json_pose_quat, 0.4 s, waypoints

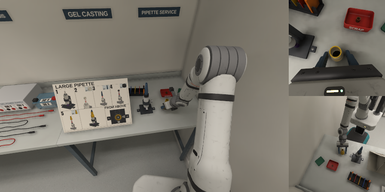R 622 65 21, 50 30 -81, 52 -85 0, 58. Camera 7 159 670, 73 8 -67, 11 -99 0
{"arm": {"position": [0.622, 0.065, 0.021], "rotation": [0.082, -0.916, -0.260, -0.294], "gripper": 0.058}}

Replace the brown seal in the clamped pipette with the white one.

{"arm": {"position": [0.623, 0.065, 0.021], "gripper": 0.018}}
